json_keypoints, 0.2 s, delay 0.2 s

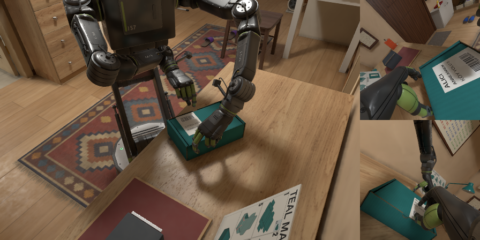R 406 78 115, 47 6 -88, 87 10 47, 8, tips 14 33 123, 15 69 126, 7 43 74, -10 40 66, -22 39 59. L 586 62 72, -1 0 -100, -14 99 0, 83, tips 18 3 125, 24 -95 126, 6 -96 125, -10 -40 66, -21 -39 60. Base. Camera 1145 -261 752, -69 27 -67, 39 92 -3
{"right": {"points": [349.6, 70.2, 220.5, 393.6, 76.5, 108.1, 418.4, 79.4, 121.6], "thumb": [14.2, 32.5, 122.6], "index": [14.9, 68.9, 125.6], "middle": [6.7, 43.0, 73.9], "ring": [-9.9, 40.3, 65.8], "little": [-21.7, 39.3, 59.4]}, "left": {"points": [586.6, 62.0, 191.9, 578.3, 112.5, 71.8, 593.1, 10.6, 72.0], "thumb": [18.0, 2.8, 124.5], "index": [24.1, -94.7, 125.5], "middle": [6.1, -95.7, 125.1], "ring": [-10.2, -40.2, 65.8], "little": [-21.3, -39.0, 59.6]}, "base": [0.0, 0.0, 0.000]}

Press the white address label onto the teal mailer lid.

{"right": {"points": [377.5, -22.1, 251.8, 404.8, -14.1, 133.9, 436.4, -3.5, 147.4], "thumb": [15.2, 24.5, 124.6], "index": [14.4, 68.9, 125.2], "middle": [6.6, 43.8, 73.4], "ring": [-9.7, 40.2, 65.6], "little": [-21.5, 39.3, 59.5]}, "left": {"points": [577.0, 58.8, 227.9, 571.5, 91.1, 107.8, 581.1, 25.7, 108.0], "thumb": [15.0, -17.1, 124.5], "index": [24.1, -73.8, 125.5], "middle": [6.1, -74.6, 125.1], "ring": [-10.3, -40.1, 65.8], "little": [-21.8, -39.2, 59.1]}, "base": [-0.1, 0.0, 0.000]}
